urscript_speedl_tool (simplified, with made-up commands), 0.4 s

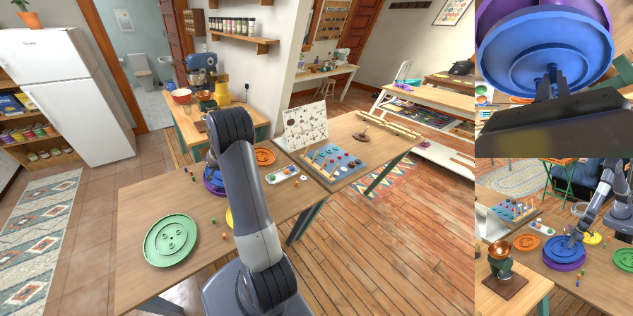R -79 650 616, 10 87 48, -98 0 21, 14. Base. Head -30 42. Camera 749, 0 67 74, 100 0 0

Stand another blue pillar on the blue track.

speedl(in_tool([0.002, 0.000, 0.004, 0.00, 0.00, 0.00]), a=5)
rq_move(254)
set_base([0.000, 0.000, 0.000])
set_head([0.00, 0.00])
